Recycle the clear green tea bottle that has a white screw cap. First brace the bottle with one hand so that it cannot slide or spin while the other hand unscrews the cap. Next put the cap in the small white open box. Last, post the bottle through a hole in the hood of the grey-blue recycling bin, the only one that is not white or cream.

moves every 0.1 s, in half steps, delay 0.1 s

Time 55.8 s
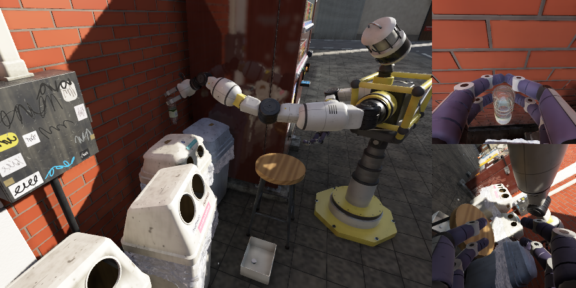C529 R647669596418504442470412537085t530444735i529555735m471555735r471445735e756656755 L412626659421548538544500590000t530513733i529489733m471461735r471539735e573618566

Lt500496498i500506497m500511497r500490497
Lt500489495i500515493m500520494r500480494
Lt500486494i500520491m500525492r500475492
Lt500491497i500512495m500519495r500482495
Lt500498499i500504499m500510498r500491498
Lt500503501i500497502m500502500r500498500
Li500497501
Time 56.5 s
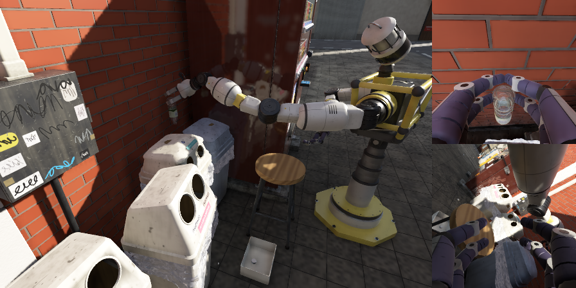C529 R647669596418504442470412537085t530444735i529555735m471555735r471445735e756656755 L412626659421548538544500590000t530511733i529490732m471462734r471538734e573618566

Lt500502500m500503499r500497499
Lt500498499i500503499m500508498r500492498
Lt500491496i500513494m500517495r500483495
Lt500485494i500521490m500525492r500475492
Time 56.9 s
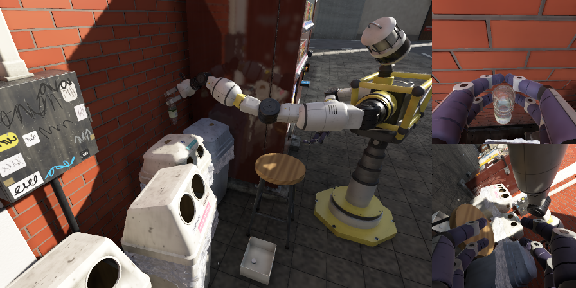C529 R647669596418504442470412537085t530444735i529555735m471555735r471445735e756656755 L412626659421548538544500590000t530513733i529489733m471461734r471539734e573618566

Lt500488495i500517492m500523493r500477493
Lt500495498i500508497m500514497r500486497
Lt500501500i500499500m500505499r500495499
Lt500503501i500497501m500502500r500498500
Lt500503501i500497501r500497499
Lt499500500i500501500m500505499r500494499
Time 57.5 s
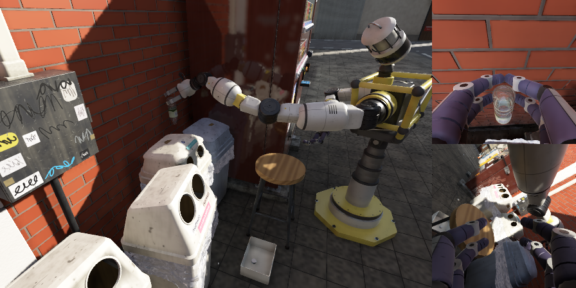C529 R647669596418504442470412537085t530444735i529555735m471555735r471445735e756656755 L412626659421548538544500590000t530513733i529488733m471461735r471539735e573618566

Lt500493497i500510496m500515496r500485496
Lt500486494i500519491m500524492r500476492
Li500517492m500523493r500477493
Lt500495498i500508497m500514496r500486496
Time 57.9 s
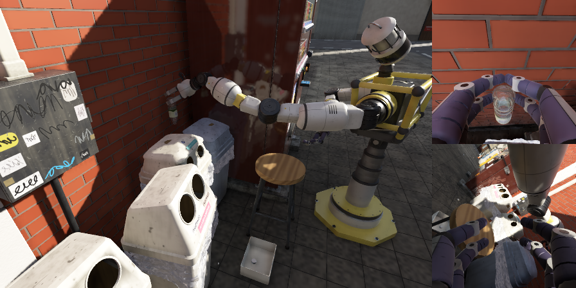C529 R647669596418504442470412537085t530444735i529555735m471555735r471445735e756656755 L412626659421548538544500590000t530511732i529491732m471462734r471538734e573618566

Lt500501500i500499500m500505499r500495499
Lt500503501i500496501m500502500r500498500
Lt500503501
Lt500501500i500501500m500505499r500495499
Lt500493497i500511496m500515496r500485496
Lt500486494i500520491m500524492r500476492
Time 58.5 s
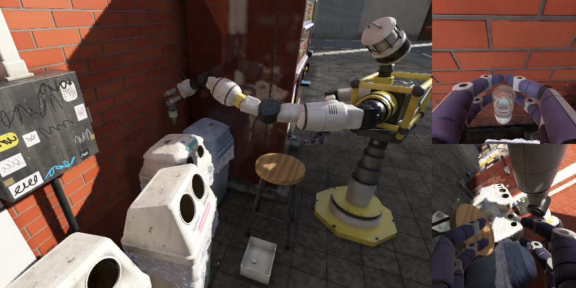C529 R647669596418504442470412537085t530444735i529555735m471555735r471445735e756656755 L412626659421548538544500590001t530514733i529488733m471461735r471539735e573618566

Li500517492m500523493r500477493
Lt500494498i500508497m500514496r500486496
Lt500501500i500499500m500505499r500495499
Lt500503501i500496502m500502500r500498500
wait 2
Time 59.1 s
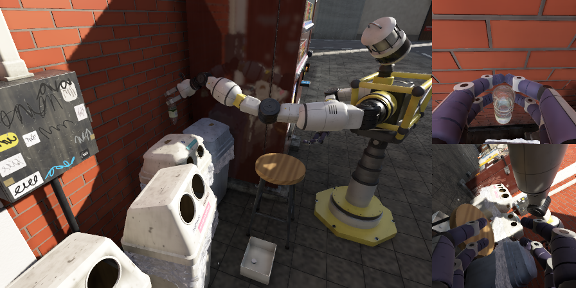C529 R647669596418504442470412537085t530444735i529555735m471555735r471445735e756656755 L412626659421548538544500590000t530513733i529489733m471461734r471539734e573618566

Lt500494498i500508497m500512497r500488497
Lt500488495i500518492m500522494r500478494
Lt500486494i500520490m500525492r500475492
Lt500493497i500511495m500517495r500483495
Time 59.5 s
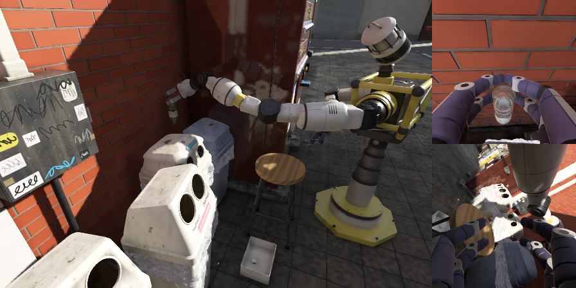C529 R647669596418504442470412537085t530444735i529555735m471555735r471445735e756656755 L412626659421548538544500590000t530511732i529491732m471462734r471538734e573618566

Lt500499500i500502499m500508498r500492498
Lt500503501i500496501m500502499r500498499
Lt500503501
Lm500503499
Lt500495498i500508497m500512497r500488497
Lt500488495i500518492m500521494r500478494
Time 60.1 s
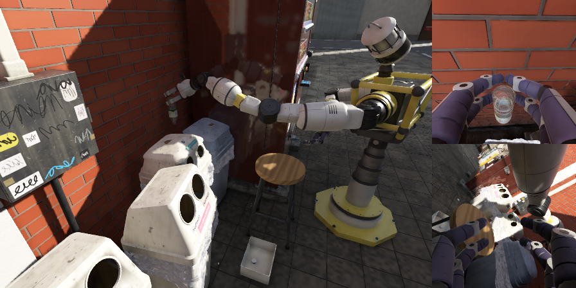C529 R647669596418504442470412537085t530444735i529555735m471555735r471445735e756656755 L412626659421548538544500590001t530514733i529487733m471461734r471539734e573618566

Lt500486494i500520491m500525493r500475493
Lt500493497i500511495m500517496r500483496
Lt500499499i500502499m500508498r500493498
Lt500503501i500496501m500502500r500498500
Lt500503501
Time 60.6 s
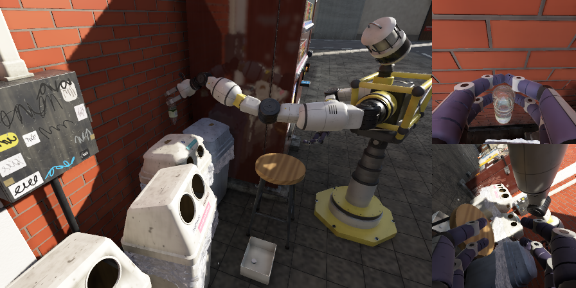C529 R647669596418504442470412537085t530444735i529555735m471555735r471445735e756656755 L412626659421548538544500590000t530512732i529490732m471462734r471538734e573618566

hold
Lt500495498i500508497m500512497r500488497
Lt500488495i500518493m500521494r500478494
Lt500485494i500520491m500525492r500475492
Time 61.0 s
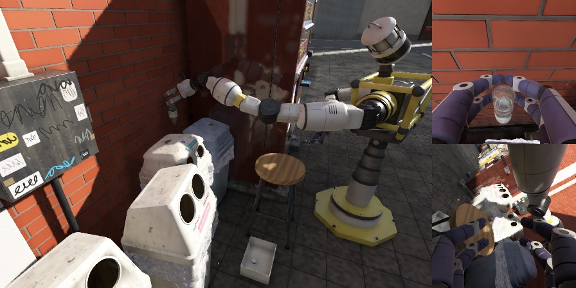C529 R647669596418504442470412537085t530444735i529555735m471555735r471445735e756656755 L412626659421548538544500590000t530512732i529491732m471462734r471538734e573618566

Lt500492497i500511495m500517495r500483495
Lt500499499i500502499m500508498r500492498
L504494499499500498500t500503501i500496502m500502500r500498500
L515482496498500494500i500497501m500503499
L529468488494500487500r500497499
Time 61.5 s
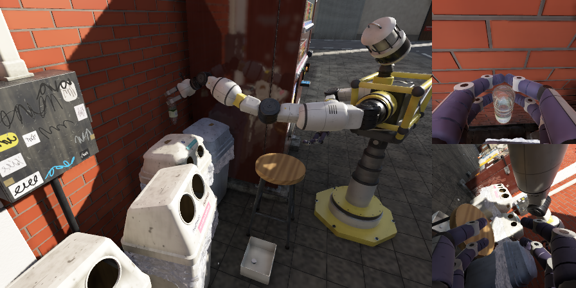C529 R647669596418504442470412537085t530444735i529555735m471555735r471445735e756656755 L413625659422549538544500590000t530513733i529489733m471461735r471539735e573618566

L547456481490500479500t500496498i500506497m500510497r500490497
L559460476488500473500t500489495i500515493m500520494r500480494
L563470473485500470500t500486494i500520491m500525492r500475492
L565486471484500469500t500491497i500512495m500519495r500481495
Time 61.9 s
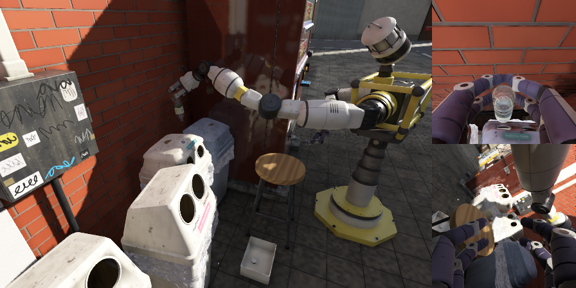C529 R647669596418504442470412537085t530444735i529555735m471555735r471445735e756656755 L425617654431565533544500590000t530511732i529491732m471462734r471538734e573609565

L565502471484500469500t500498499i500504499m500509498r500490498
L562512471485500470500t500503501i500497502m500502500r500498500e509454516
L556516473487500472500t500503501
L549516474489500475500i500497501r500497499
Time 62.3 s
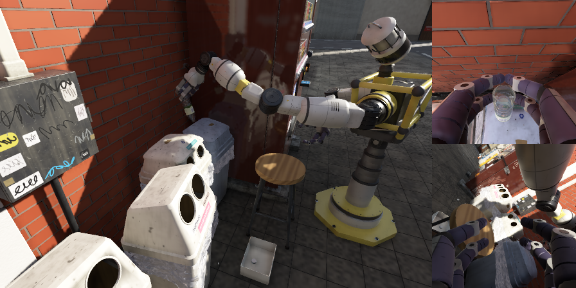C529 R647669596418504442470412537085t530444735i529555735m471555735r471445735e756656755 L438618648444578527544500590000t529513733i529489733m471461734r471539735e574603566

L535514483492500481500t500496498i500505497m500510497r500490497
L524512488493500485500t500489495i500515493m500520494r500480494
L512506495t500485494i500520490m500525492r500475492
Lt500491497i500513495m500518495r500481495
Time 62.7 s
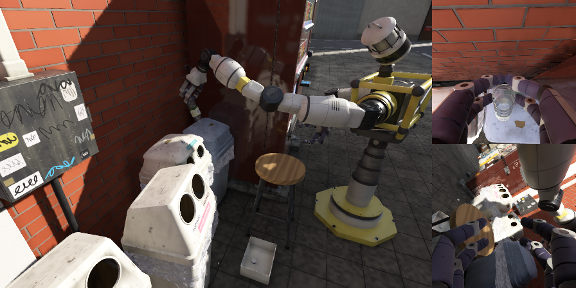C529 R647669596418504442470412537085t530444735i529555735m471555735r471445735e756656755 L445621644453585523544500590000t530511732i529491732m471462734r471538734e575600567

Lt500498500i500504499m500509498r500490498
Lt500503501i500497501m500502500r500498500
Li500497501
Lt500502500r500497499
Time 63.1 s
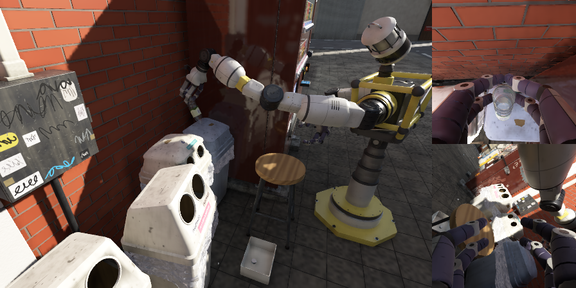C529 R647669596418504442470412537085t530444735i529555735m471555735r471445735e756656755 L446621645454586523544500590000t530513733i529489733m471461734r471539735e575599568

Lt500497499i500505498m500509498r500490498
Lt500490496i500515494m500519495r500481495
Lt500485494i500521490m500525492r500475492
Lt500490496i500514494m500520494r500481494
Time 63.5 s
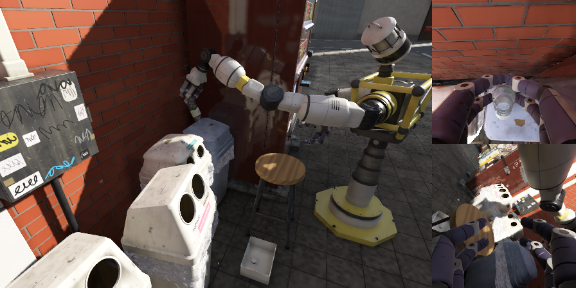C529 R647669596418504442470412537085t530444735i529555735m471555735r471445735e756656755 L446621644454586523544500590000t530511732i529491732m471462734r471538734e575599568

Lt500497499i500505498m500510497r500490497
Lt500503501i500497501m500502500r500498500
Li500497501
Lt500502500m500503499r500497499
Lt500497498i500505498m500509497r500490497
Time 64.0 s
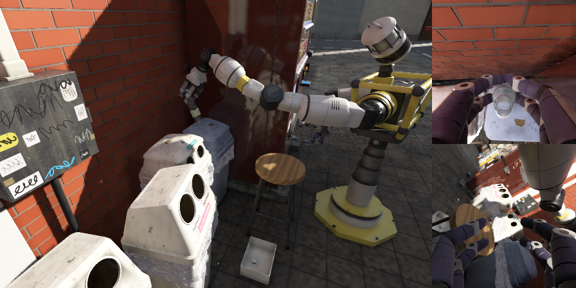C529 R647669596418504442470412537085t530444735i529555735m471555735r471445735e756656755 L446621644454586523544500590000t530513733i529488733m471461735r471539735e575599568

Lt500490495i500514493m500519494r500481494
Lt500486494i500520490m500525492r500475492
Lt500491496i500513494m500519494r500481494
Lt500497500i500504499m500510498r500490498
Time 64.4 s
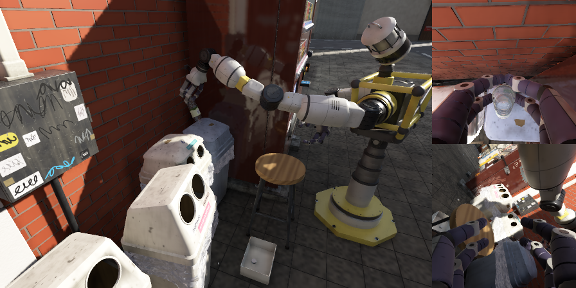C529 R647669596418504442470412537085t530444735i529555735m471555735r471445735e756656755 L446621644454586523544500590000t530511732i529491732m471462734r471538734e575599568

Lt500503502i500497502m500502500r500498500
Lt500503501i500497501
hold
Lt500497498i500505498m500509498r500491498
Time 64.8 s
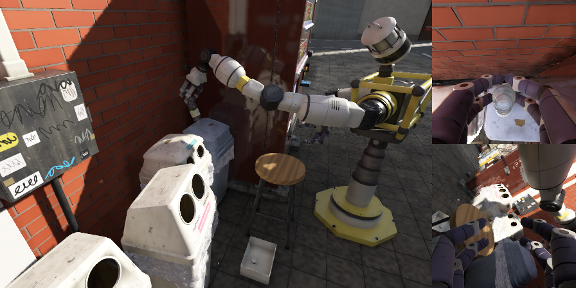C529 R647669596418504442470412537085t530444735i529555735m471555735r471445735e756656755 L446621644454586523544500590000t530514733i529488733m471461734r471539735e575599568

Lt500489496i500515494m500519495r500481495
Lt500485494i500520491m500525492r500475492
Lt500490496i500513494m500519494r500480494
Lt500498499i500505498m500510497r500489497
Lt500503501i500497501m500502500r500498500
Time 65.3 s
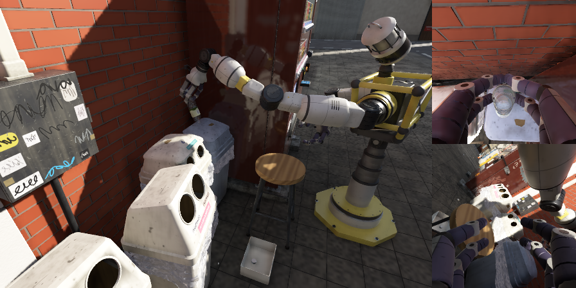C529 R647669596418504442470412537085t530444735i529555735m471555735r471445735e756656755 L446621644454586523544500590000t530511732i529491732m471462734r471538734e575599568

Lt500503501i500497501
L500502500
L497510500501500502500t500498499i500503499m500508498r500493498
L491518502502500506500t500491496i500513495m500517495r500483495
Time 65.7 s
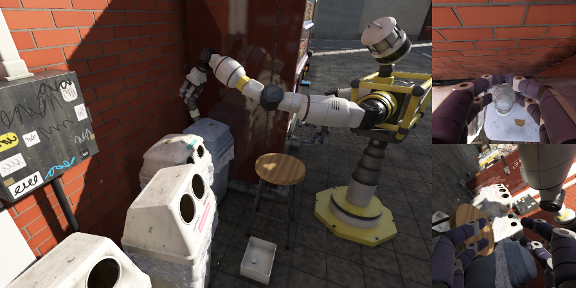C529 R647669596418504442470412537085t530444735i529555735m471555735r471445735e756656755 L446621644454586523544500590000t530514733i529488733m471461735r471539735e575599568

L481522508505500509500t500485494i500521491m500525492r500475492
L472522513508500512500t500489496i500516493m500521494r500479494
L467520517507500515500t500496498i500506497m500512497r500488497
L465520517509500516500t500502501i500498501m500503500r500497500
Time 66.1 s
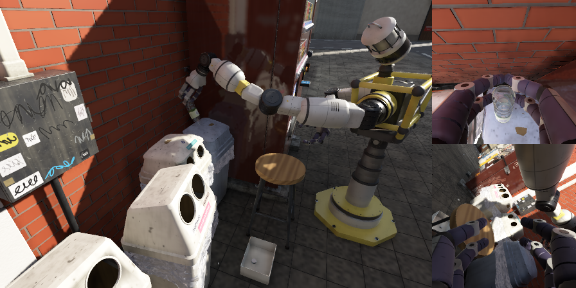C529 R647669596418504442470412537085t530444735i529555735m471555735r471445735e756656755 L441625646448582525544500590000t530511732i529491732m471462734r471538734e574605565

L466518518509500516500t500503501i500497501m500502500r500498500
L465518517510500518500r500497499
L465520517510502518500t500499499i500502499m500507498r500493498
L465522514508502519500t500491496i500512494m500517495r500483495
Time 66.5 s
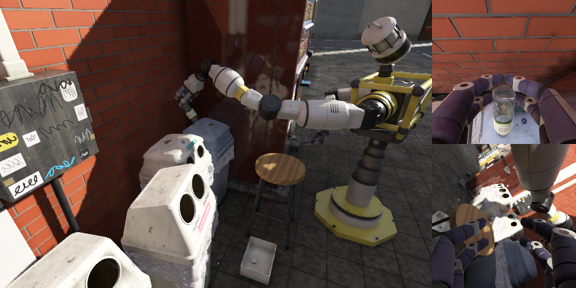C529 R647669596418504442470412537085t530444735i529555735m471555735r471445735e756656755 L434629650440574529543500590000t530514733i529488733m471461735r471539735e573612563

L466526516510500521500t500485493i500520490m500525492r500475492
L469526516510500521500t500489496i500515493m500521494r500479494e497546463
L469530513510500521500t500496499i500506498m500512497r500488497
L471530512511502519500t500503501i500498501m500503499r500497499
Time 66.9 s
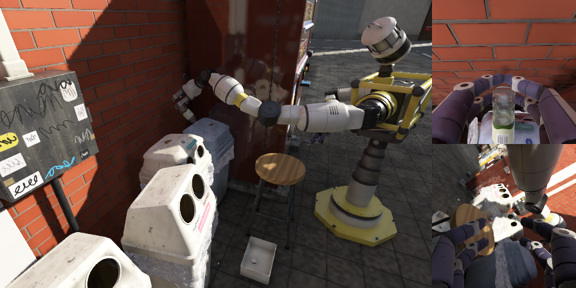C529 R647669596418504442470412537085t530444735i529555735m471555735r471445735e756656755 L426634654430564533543501590000t530511732i529491732m471462734r471538734e572620558

L476528512511502519500t500504501i500497502m500502500r500498500
L481526508510502518500i500497501
L488520508507502515500t500498499i500503499m500507499r500493499
L491514502505500512500t500490496i500513494m500517495r500483495
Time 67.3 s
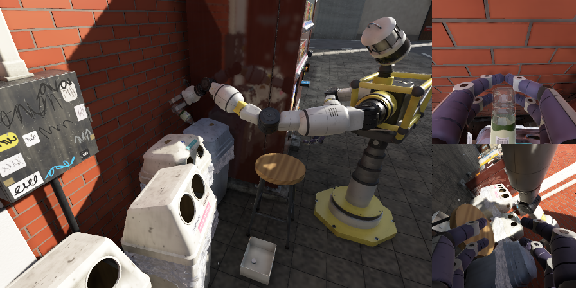C529 R647669596418504442470412537085t530444735i529555735m471555735r471445735e756656755 L420640657422551537544500590001t530514733i529488733m471461735r471539735e572631553

L497506503t500485493i500521490m500525492r500475492
Lt500489496i500515493m500521494r500479494
Lt500496498i500506497m500512497r500488497
Lt500502501i500498501m500503500r500497500
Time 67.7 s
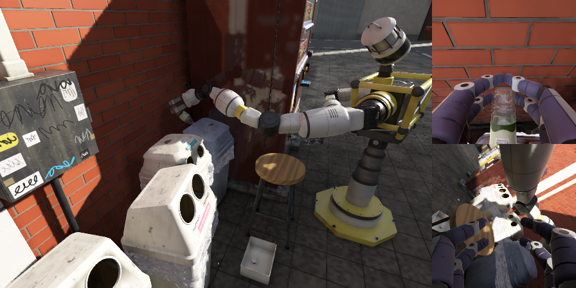C529 R647669596418504442470412537085t530444735i529555735m471555735r471445735e756656755 L419641657420547538543500590000t530511732i529491732m471462734r471538734e572633551

Lt500503501i500497502r500498500
Li500497501m500503499
Lt500498499i500503499m500508498r500492498
Lt500491496i500513494m500518495r500482495
Lt500486494i500520490m500525492r500475492
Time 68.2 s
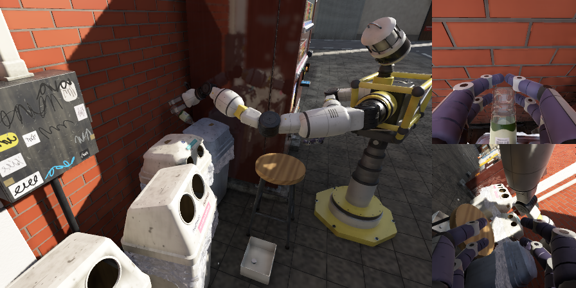C529 R647669596418504442470412537085t530444735i529555735m471555735r471445735e756656755 L419641657421547538544500590000t530513733i529488733m471461735r471539735e572633551

Lt500490496i500514493m500520494r500480494
Lt500497499i500505498m500511497r500489497
Lt500503501i500497501m500502499r500498499
Lt500503501i500496501
Li500497501
Lt500497499i500504498m500508498r500492498
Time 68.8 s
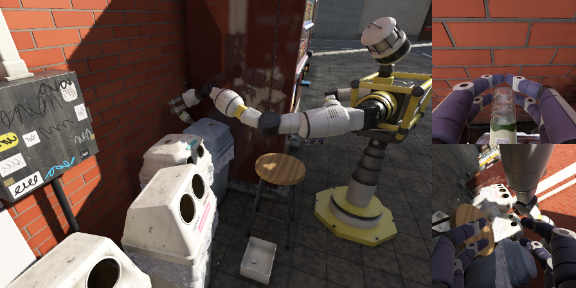C529 R647669596418504442470412537085t530444735i529555735m471555735r471445735e756656755 L419641657421547538544500590000t530513733i529488733m471461734r471539734e572633551

Lt500490496i500514494m500518495r500482495
Lt500485494i500521491m500525493r500475493
Lt500490496i500515494m500520495r500480495
Lt500497499i500506498m500511498r500489498
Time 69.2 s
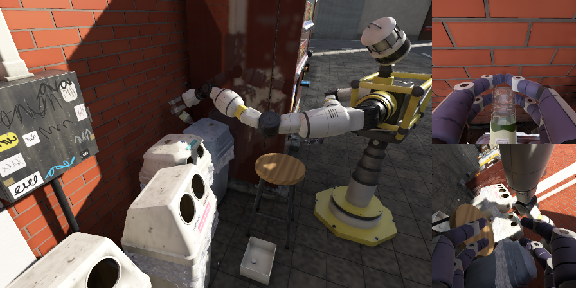C529 R647669596418504442470412537085t530444735i529555735m471555735r471445735e756656755 L419641657421547538544500590000t530511733i529490732m471462734r471538734e572633551

Lt500503501i500497501m500502500r500498500
Li500497501
Lt500502500
Lt500497499i500504499m500508498r500492498
Lt500490496i500514494m500518495r500482495
Lt500485494i500520491m500525492r500475492
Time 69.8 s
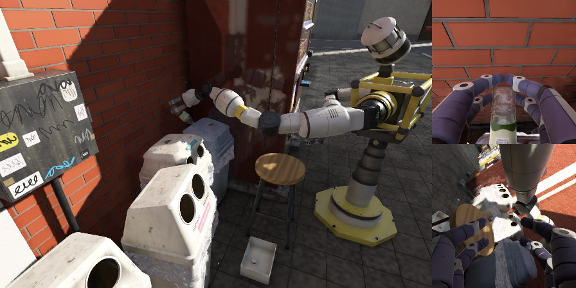C529 R647669596418504442470412537085t530444735i529555735m471555735r471445735e756656755 L419641657421547538544500590000t530512733i529490732m471461734r471538734e572633551

Lt500490495i500515493m500521494r500480494
Lt500497498i500506497m500511497r500489497
Lt500503501i500497501m500502500r500498500
Lt500503501
Lm500503499
Lt500498499i500502499m500507498r500494498
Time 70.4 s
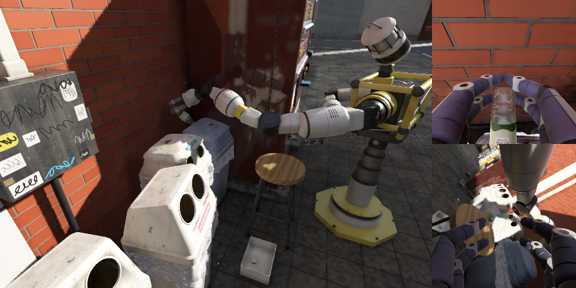C529 R647669596418504442470412537085t530444735i529555735m471555735r471445735e756656755 L419641657421547538544500590000t530513733i529488733m471461735r471539735e572633551

Lt500491496i500512495m500516495r500484495
Lt500485493i500520490m500525492r500475492
Lt500487494i500519491
Lt500493497i500511495m500517495r500483495
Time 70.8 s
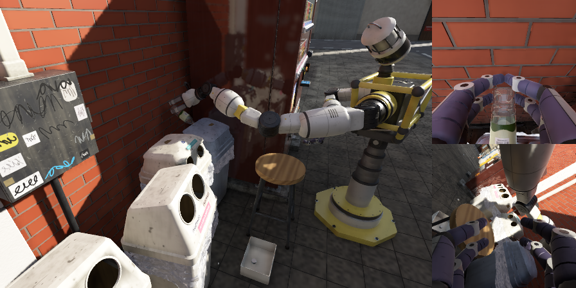C529 R647669596418504442470412537085t530444735i529555735m471555735r471445735e756656755 L419641657421547538544500590000t530512733i529489733m471461734r471538734e572633551

Lt500499500i500503499m500508498r500492498
Lt500503502i500497502m500502500r500498500
Lt500503501
hold
Lt500496498i500506497m500510497r500490497
Lt500489495i500515493m500520494r500481494
Lt500486494i500520490m500525492r500475492
Lt500491496i500512494m500519495r500482495
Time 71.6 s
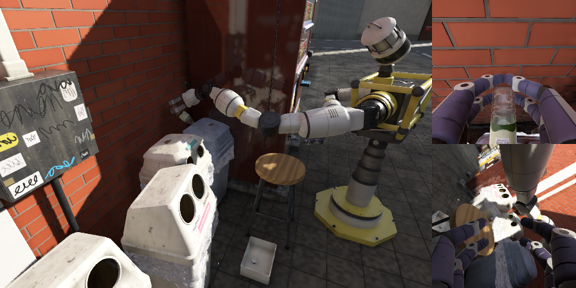C529 R647669596418504442470412537085t530444735i529555735m471555735r471445735e756656755 L419641657421547538544500590000t530511732i529491732m471462734r471538734e572633551

Lt500498499i500503498m500509498r500491498
Lt500503501i500496501m500502500r500498500
Lt500503501
hold
Lt500497499i500504499m500508498r500492498
Lt500490496i500514495m500518495r500482495
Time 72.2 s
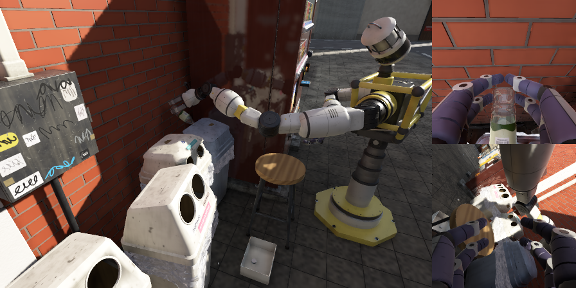C529 R647669596418504442470412537085t530444735i529555735m471555735r471445735e756656755 L419641657421547538544500590000t530513733i529488733m471461735r471539734e572633551

Lt500485494i500521491m500525492r500475492
Lt500490496i500515494m500520494r500480494
Lt500497499i500505498m500511497r500489497
Lt500503501i500497501m500502500r500498500
Lt500503501i500497501
hold
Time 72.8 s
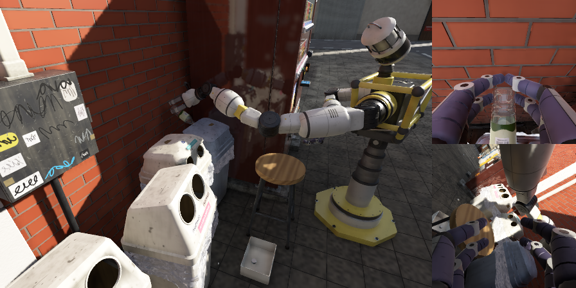C529 R647669596418504442470412537085t530444735i529555735m471555735r471445735e756656755 L419641657421547538544500590000t530513733i529489733m471461734r471539734e572633551

Lt500497499i500504499m500508498r500492498
Lt500490496i500513494m500518495r500482495
Lt500485493i500520490m500525492r500475492
Lt500490495i500515493m500521494r500480494
Lt500497499i500506498m500511497r500489497
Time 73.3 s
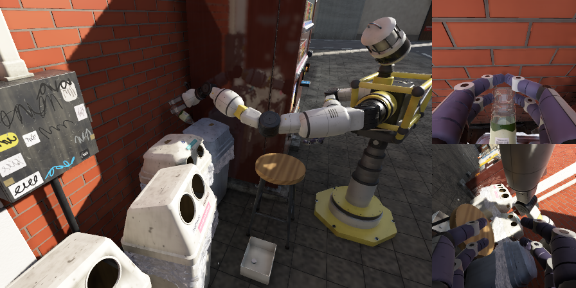C529 R647669596418504442470412537085t530444735i529555735m471555735r471445735e756656755 L419641657421547538544500590000t530511732i529491732m471462734r471538734e572633551

Lt500503501i500497501m500502499r500498499
Lt500503501
Li500497501
Lt500497499i500504499m500509498r500492498
Lt500490496i500514494m500518495r500482495
Lt500485494i500521491m500525493r500475493
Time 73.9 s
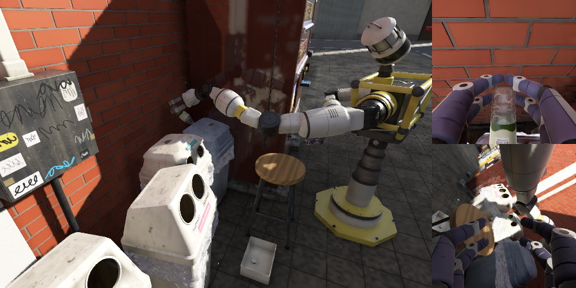C529 R647669596418504442470412537085t530444735i529555735m471555735r471445735e756656755 L419641657421547538544500590000t530513733i529488733m471461734r471539734e572633551

Lt500490495i500515493m500520494r500480494
Lt500497498i500506497m500511497r500489497
Lt500503501i500497501m500502500r500498500
Lt500503501i500496501
Li500497501
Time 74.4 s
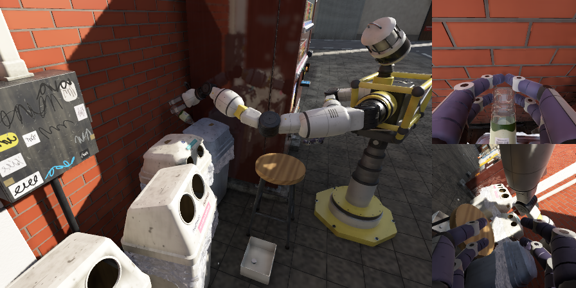C529 R647669596418504442470412537085t530444735i529555735m471555735r471445735e756656755 L419641657421547538544500590000t530513733i529489733m471461734r471539734e572633551

Lt500497499i500504499m500508498r500492498
Lt500490496i500514494m500518495r500482495
Lt500485493i500521490m500525492r500475492
Lt500490495i500515493m500521494r500480494
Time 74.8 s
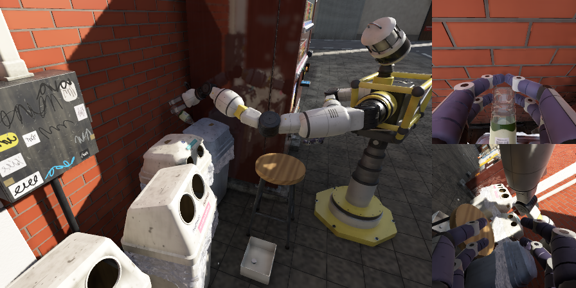C529 R647669596418504442470412537085t530444735i529555735m471555735r471445735e756656755 L419641657421547538544500590000t530511732i529491732m471462734r471538734e572633551

Lt500497499i500506498m500511497r500489497
Lt500503501i500497501m500502499r500498499
Lr500498500
Li500497501
Lt500497499i500504499m500509498r500492498
Lt500490496i500513494m500518495r500482495
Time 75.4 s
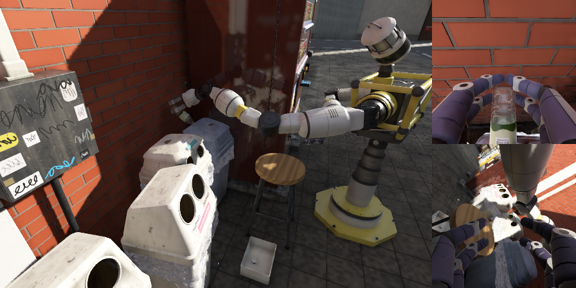C529 R647669596418504442470412537085t530444735i529555735m471555735r471445735e756656755 L419641657421547538544500590000t530514733i529488733m471461734r471539734e572633551

Lt500485494i500520491m500525493r500475493
Lt500490495i500515493m500520494r500480494
Lt500497499i500506498m500511498r500489498
Lt500503501i500497501m500502500r500498500
Lt500503501
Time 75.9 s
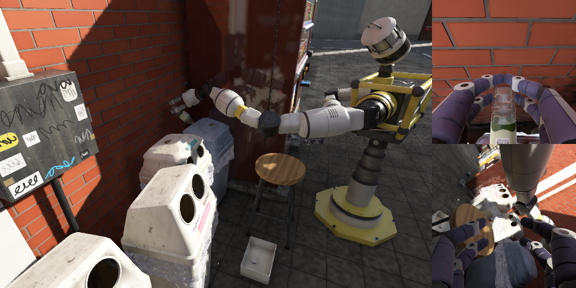C529 R647669596418504442470412537085t530444735i529555735m471555735r471445735e756656755 L419641657421547538544500590000t530511732i529490732m471462734r471538734e572633551

Lr500497499
Lt500497499i500504499m500508498r500492498
Lt500490496i500514494m500518495r500482495
Lt500485494i500521491m500525492r500475492
Lt500490496i500515493m500520494r500480494
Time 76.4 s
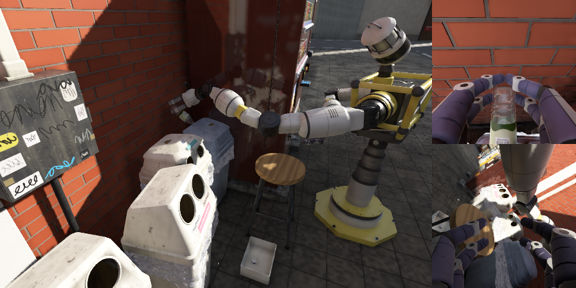C529 R647669596418504442470412537085t530444735i529555735m471555735r471445735e756656755 L419641657421547538544500590000t530511732i529491732m471462734r471538734e572633551

Lt500497498i500506497m500511497r500489497
Lt500503501i500497501m500502500r500498500
Lt500503501
Li500497501
Lt500497499i500504499m500508498r500492498
Lt500490496i500514494m500518495r500482495
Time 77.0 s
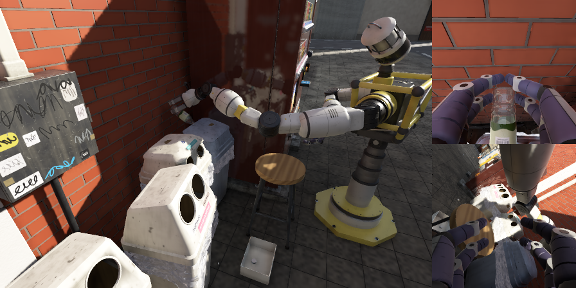C529 R647669596418504442470412537085t530444735i529555735m471555735r471445735e756656755 L419641657421547538544500590000t530514733i529488733m471461735r471539735e572633551

Lt500485493i500521490m500525492r500475492
Lt500490495i500515493m500520494r500480494
Lt500497499i500506498m500511497r500489497
Lt500503501i500497501m500502499r500498499
Lt500503501i500497501
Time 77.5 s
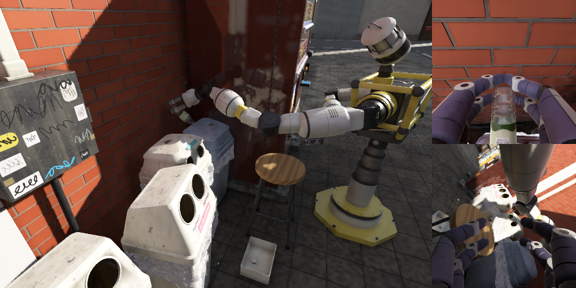C529 R647669596418504442470412537085t530444735i529555735m471555735r471445735e756656755 L419641657421547538544500590000t530512733i529490732m471462734r471538734e572633551

hold
Lt500497498i500504498m500508498r500492498
Lt500490496i500513494m500518495r500482495
Lt500485494i500520491m500525493r500475493
Lt500490496i500515493m500520494r500480494
